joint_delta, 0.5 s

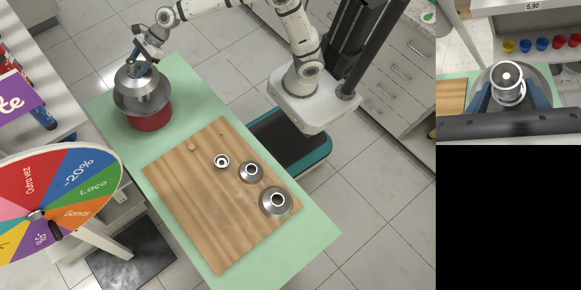R joints 30 21 91 46 34 117, 692 -261 298, 75 3 -66, 4 -100 0, 56. Torso joints 437. Base. Camera 863 546 1274, -24 -36 -90, -83 55 0

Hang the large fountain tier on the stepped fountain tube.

R500523545584457401487 B500500500
